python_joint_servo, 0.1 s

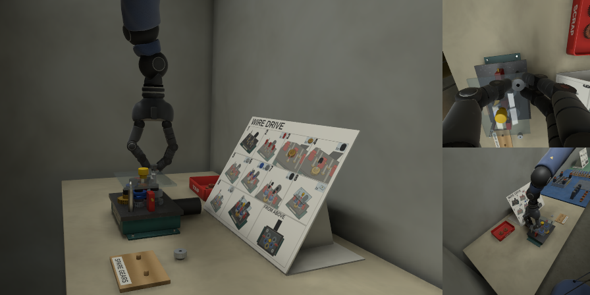R joints 132 20 -130 124 -50 21 -160, 613 -59 136, 0 -1 -100, 98 -22 0, 15, tips 0 -19 176, 15 19 178, -15 19 177. Torso joints 604. Camera 341 -1029 323, 44 89 -14, 90 -44 3
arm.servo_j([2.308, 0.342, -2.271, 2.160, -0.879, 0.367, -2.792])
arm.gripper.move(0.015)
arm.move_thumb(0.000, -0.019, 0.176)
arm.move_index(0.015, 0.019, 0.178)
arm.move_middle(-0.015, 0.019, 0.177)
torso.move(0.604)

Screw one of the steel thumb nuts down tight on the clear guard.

arm.servo_j([2.261, 0.378, -2.205, 2.155, -0.951, 0.354, -2.430])
arm.gripper.move(0.001)
arm.move_thumb(0.000, -0.012, 0.173)
arm.move_index(0.015, 0.015, 0.176)
arm.move_middle(-0.015, 0.012, 0.176)
